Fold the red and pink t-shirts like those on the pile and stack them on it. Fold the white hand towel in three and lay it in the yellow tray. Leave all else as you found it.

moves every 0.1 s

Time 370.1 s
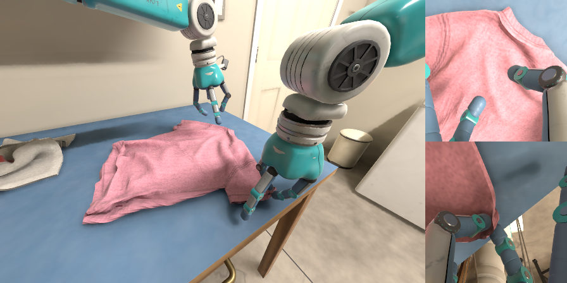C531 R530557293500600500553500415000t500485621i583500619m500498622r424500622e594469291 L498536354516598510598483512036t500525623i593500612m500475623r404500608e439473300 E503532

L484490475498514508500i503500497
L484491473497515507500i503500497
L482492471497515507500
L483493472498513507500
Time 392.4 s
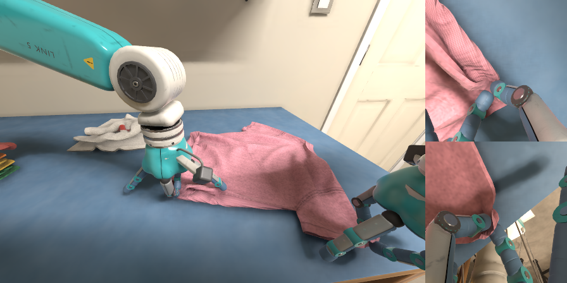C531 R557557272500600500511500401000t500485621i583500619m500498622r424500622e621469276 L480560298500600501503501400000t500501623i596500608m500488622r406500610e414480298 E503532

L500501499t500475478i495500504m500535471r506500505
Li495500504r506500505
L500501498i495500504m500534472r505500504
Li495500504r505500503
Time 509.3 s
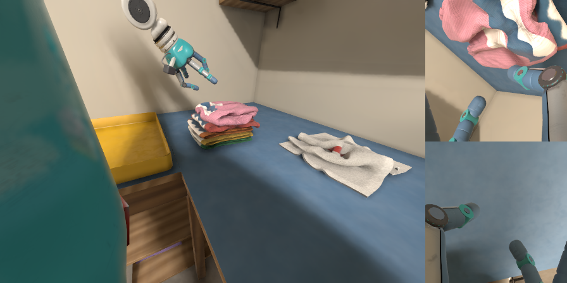C528 R626515230500600500436500423046t500470623i596500608m500529623r403500608e613450160 L490512375555574537437567460036t500525623i596500608m500475623r403500608e427417322 E552529

L509489505497493506500
L508489505497492506500e506498499
L509490504498492505500e505500501
L509490504498493505500e501504504
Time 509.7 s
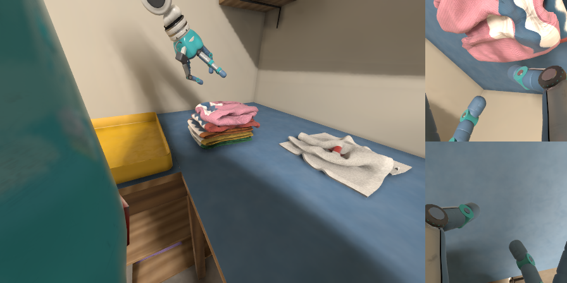C528 R626515230500600500436500423046t500470623i596500608m500529623r403500608e613450160 L494508377544580540436560451036t500525623i596500608m500475623r403500608e429416322 E552529

L509491504495493505500e493511510
L509491503493493504500e489516514
L510491502492493503500e493516514
L511491500492493503500e500512512
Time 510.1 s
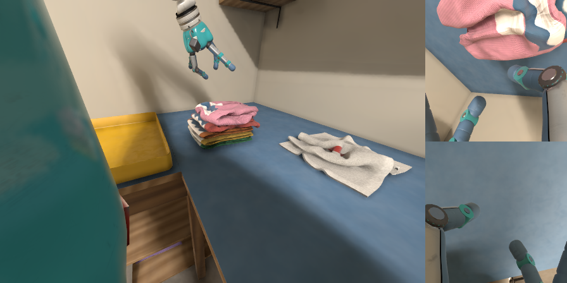C528 R626514230500600500436500423046t500470623i596500608m500529623r403500608e613450160 L498505379535586537439551439036t500525623i596500608m500475623r404500608e426421327 E552529

L512491498492493503500e505509510
L512491498493493503500e509506508
L512491497493493503500e512504507
L513492496492493503500e514503506
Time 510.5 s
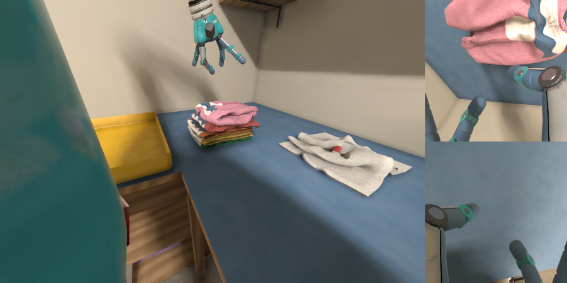C528 R626514230500600500436500423046t500470623i596500608m500529623r403500608e613450160 L503502378527591530444540428036t500525623i596500608m500475623r404500608e429424330 E552529

L513492495492493503500e515503506
L512493494492493503500e514503505
L511493494492493502500e514503505
L510494494492493502500e514504504
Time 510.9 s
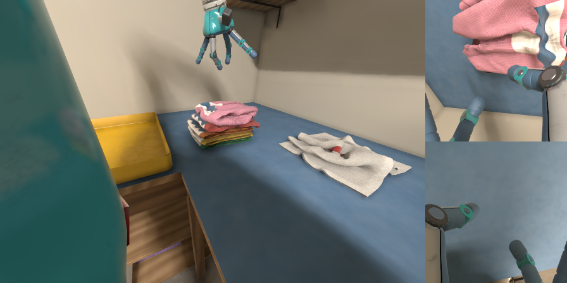C528 R626515230500600500436500423046t500470623i596500608m500529623r403500608e613450160 L509500375520596521451529418036t500525623i596500608m500475623r404500608e436426333 E552529

L510494493493493503500e515504504
L510494492494493504500e515503503
L511494491495494504500e516503503
L510495490495493504500e516503503
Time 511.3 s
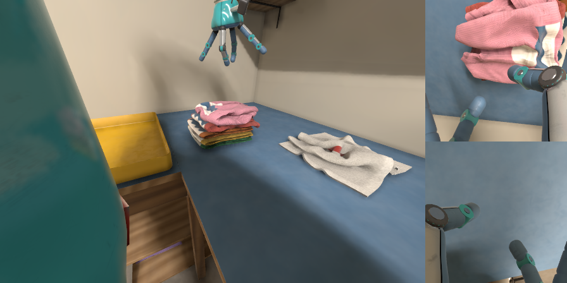C528 R626514230500600500436500423046t500470623i596500608m500529623r403500608e613450160 L513498372513598514458518411036t500525623i596500608m500475623r404500608e442427334 E552529

L510495489495493504500e517501501
L510495489494493504500e518500499
L511495487494493504500e516506503
L510496487494493504500e511513508
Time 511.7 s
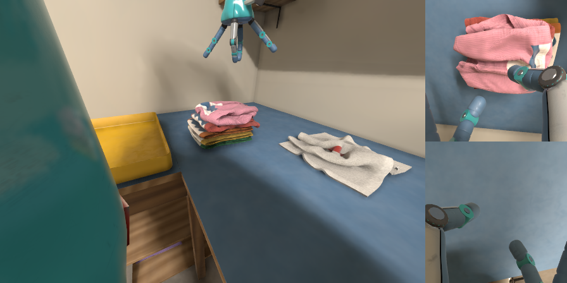C528 R626515230500600500436500423046t500470623i596500608m500529623r403500608e613450160 L517497368507599507466509406036t500525623i596500608m500475623r404500608e449428335 E552529

L509496487495493504500e509517510
L508496487495494504500e508519511
L505497491497496503500e505513507
hold
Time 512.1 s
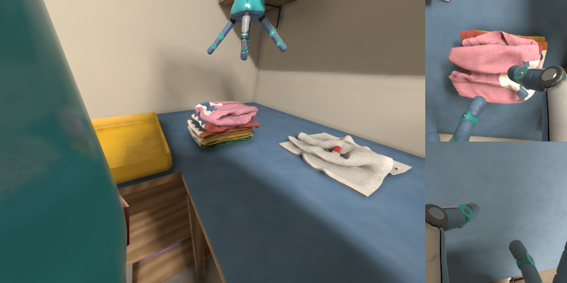C528 R626514230500600500436500423046t500470623i596500608m500529623r403500608e613450160 L522496362500600500475500403036t500525623i596500608m500475623r404500608e452435339 E552529

hold
hold
hold
L498498501
L496496502501499500500
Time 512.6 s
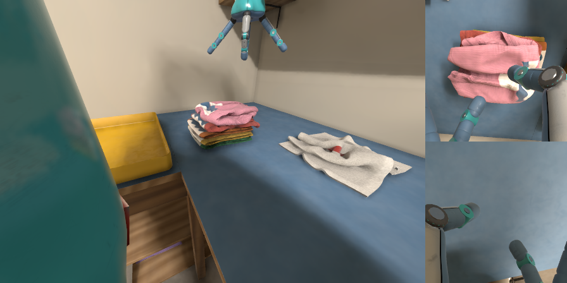C528 R626515230500600500436500423046t500470623i596500608m500529623r403500608e613450160 L522496362500600500475500403036t500525623i596500608m500475623r404500608e452435339 E552529

L493494504
L490493506502498499500e492495498
L488491508503497499500e490492497
L485490508503497499500e488492497
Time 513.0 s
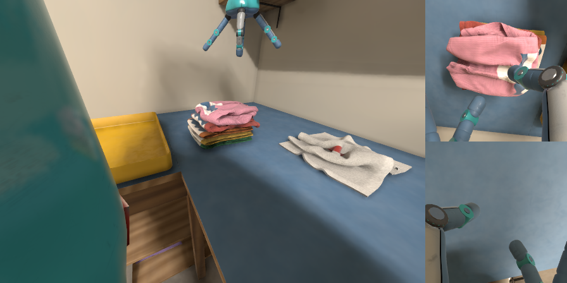C528 R626514230500600500436500423046t500470623i596500608m500529623r403500608e613450160 L518493365501600503478503402036t500525623i596500608m500475623r404500608e449433338 E552529

L482489509503496499500e486493497
L480489511503495499500e484493496
L478488512503495499500e482493495
L475488512503495499500e480493495
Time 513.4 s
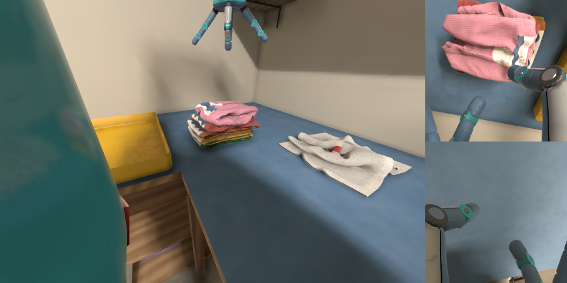C528 R626514230500600500436500423046t500470623i596500608m500529623r403500608e613450160 L510489370502600508485508401036t500525623i596500608m500475623r404500608e442430336 E552529

L472489511502494498500e477494495
L471491511501493497500e475496495
L470494510501493497500e475498495
L470497508500493497500e474500495
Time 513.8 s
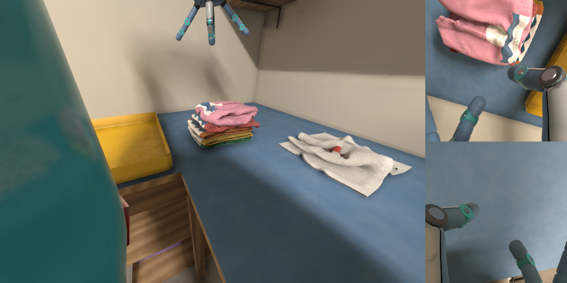C528 R626515230500600500436500423046t500470623i596500608m500529623r403500608e613450160 L498485375505599510495511401036t500525623i596500608m500475623r404500608e431428334 E552529

L470500506499493496500e473503496
L471503505498493496500e473507497
L473506504497493495500e473510498
L475509503496493494500e474513499
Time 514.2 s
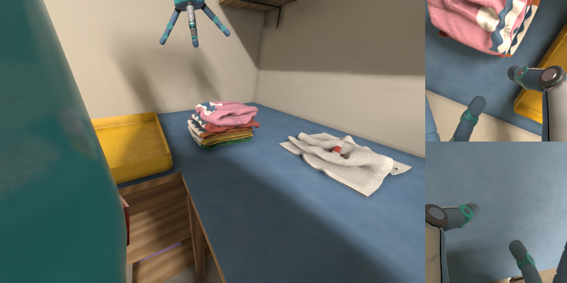C528 R626515230500600500436500423046t500470623i596500608m500529623r403500608e613450160 L487486377509599509505509400036t500525623i596500608m500475623r404500608e419431332 E552529

L477512503495493494500e476516500
L480514505495492494500e479520502
L483515507494491494500e482523505
L486516509494491495500e484527507
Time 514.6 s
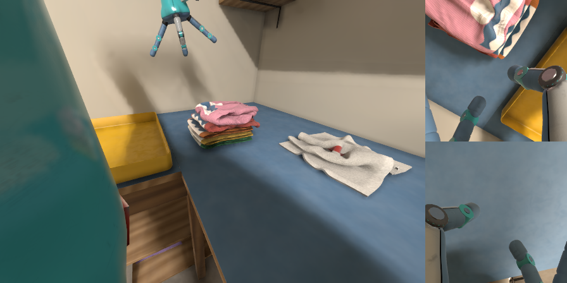C528 R626514230500600500436500423046t500470623i596500608m500529623r403500608e613450160 L477492380519598503519499402036t500525623i596500608m500475623r404500608e410439333 E552529

L490517511494490495500e490529510
L495519512494490496500e494530511
L499521512494490497500e499531513
L506522510494491498500e506530515
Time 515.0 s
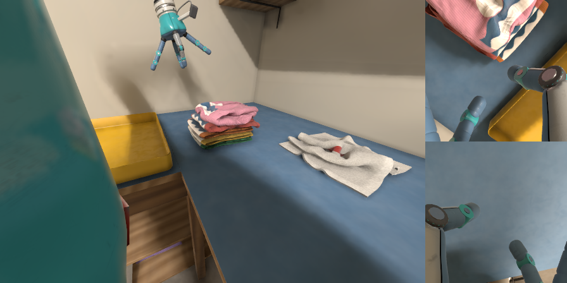C528 R626515230500600500436500423046t500470623i596500608m500529623r403500608e613450160 L474501385526597498533489406036t500525623i596500608m500475623r404500608e407452338 E552529

L511523508493492500500e512528516
L518521506494495500500e517528517
L523520503494496501500e522524517
L526518500495497503500e524520515
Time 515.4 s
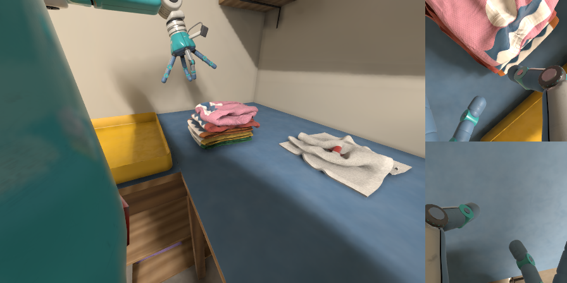C528 R626514230500600500436500423046t500470623i596500608m500529623r403500608e613450160 L481511388526596490541480411036t500525623i596500608m500475623r404500608e413464345 E552529

L530514499497498504500e529514515
L532512497498500504500e530510513
L533508496499500504500e532507512
L532504495500501505500e532505510
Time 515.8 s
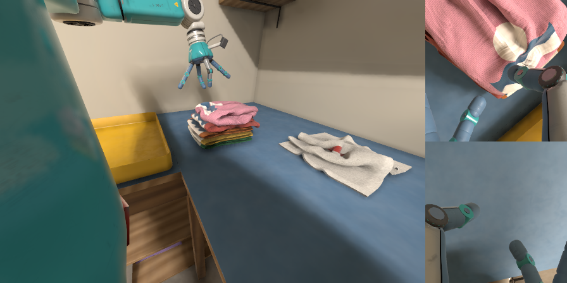C528 R626514230500600500436500423046t500470623i596500608m500529623r403500608e613450160 L494517387521597487544479413036t500525623i596500608m500475623r404500608e426469351 E552529

Re500499501 L531502495501501506500e533502508
Re500500501 L530499495502501506500e532498507
L528497494503501506500e530496504
L526494494504501505500e528494503
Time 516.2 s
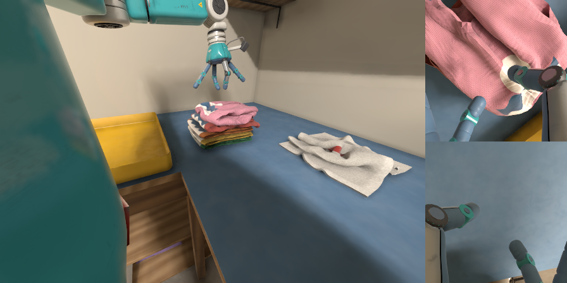C528 R626515230500600500436500423046t500470623i596500608m500529623r403500608e613449160 L506518386513598488544483412036t500525623i596500608m500475623r404500608e440469354 E552529

L524493495504501505500e527495502
L521492496504501505500e524492500
L518492496504501504500e521492500
L515492496504501503500e518494500
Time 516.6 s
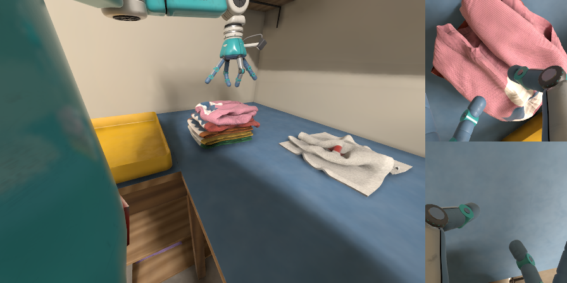C528 R626514230500600500436500423046t500470623i596500608m500529623r403500608e613449160 L517515384504600494544493410036t500525623i596500608m500475623r404500608e451465354 E552529

L513492497504501503500e516493499
L510493498504501503500
L507494498503500502500
L505495498
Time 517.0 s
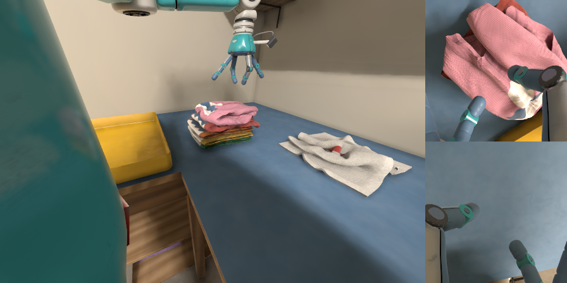C528 R626515230500600500436500423046t500470623i596500608m500529623r403500608e613449160 L521513383500600499543499410036t500525623i596500608m500475623r404500608e456463354 E552529

L502496499501500500500
hold
hold
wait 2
L498499499
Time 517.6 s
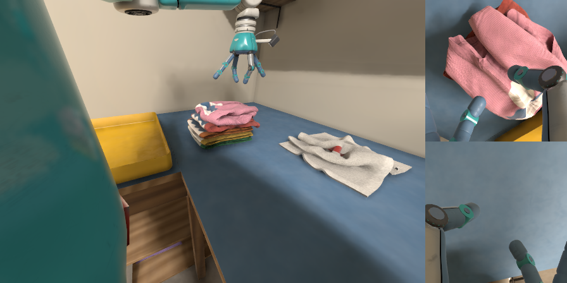C528 R626514230500600500436500423046t500470623i596500608m500529623r403500608e613449160 L522512383500600500543500410036t500525623i596500608m500475623r404500608e457463354 E552529

hold
hold
L499504499t500498500m500501500
L500510500t500496499m500504499
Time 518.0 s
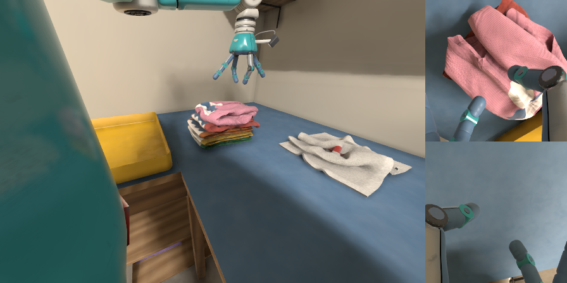C528 R626514230500600500436500423046t500470623i596500608m500529623r403500608e613449160 L522513383500600500543500410036t500524623i596500608m500475623r404500608e456463354 E552529

L500517501t500488495i498500502m500517493r502500502
L500521501t500497499i499500500m500504499r501500500
L500523500t500490496i498500502m500515494r502500502
L501522500t500505502i501500499m500494503r499500499
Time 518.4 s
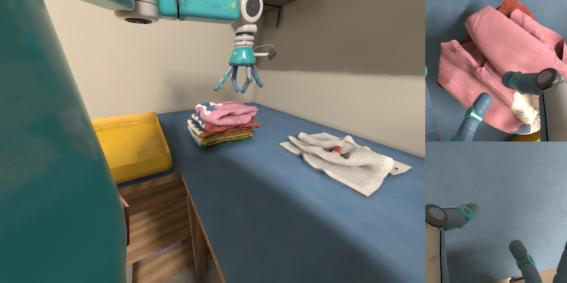C528 R626514230500600500436500423046t500470623i596500608m500529623r403500608e613449160 L522522384500600500543500410018t500516621i594500611m500485620r406500611e457467354 E552529

L500519500t500497499i501500499m500506498r499500499
L500513500t500506503i503500497m500491504r497500497
L500506500
Lm500493503
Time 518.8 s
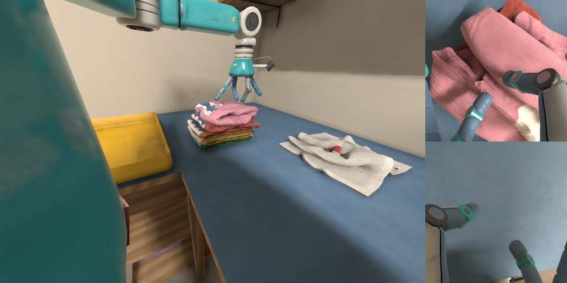C528 R626514230500600500436500423046t500470623i596500608m500529623r403500608e613449160 L523528384500600500543500410020t500518622i594500611m500485621r406500611e457470354 E552529

Li502500498r498500498
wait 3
Li502500498r498500498
hold
hold
L498500502t500508500i502500498m500492500r498500498
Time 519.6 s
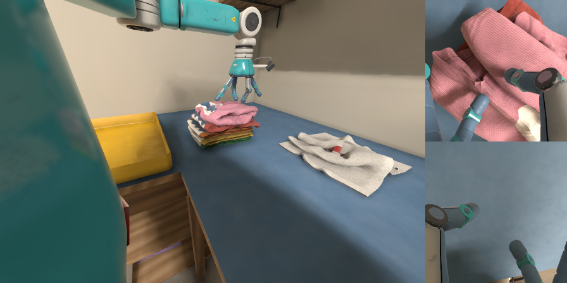C528 R626514230500600500436500423046t500470623i596500608m500529623r403500608e613449160 L523528384500600500543500410028t500521623i592500612m500480623r408500612e457470354 E552529

L497502504
L496506504i502500498m500493500r498500498
L496508504i502500498r496500496
L497511503i502500498
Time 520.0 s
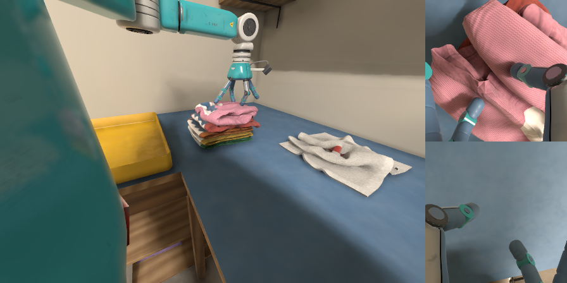C528 R626514230500600500436500423046t500470623i596500608m500529623r403500608e613449160 L521531386500600500543500410043t500528623i591500613m500472623r409500613e457471354 E552529

L498513502
L499513501
L499511500i504500497
L499509499
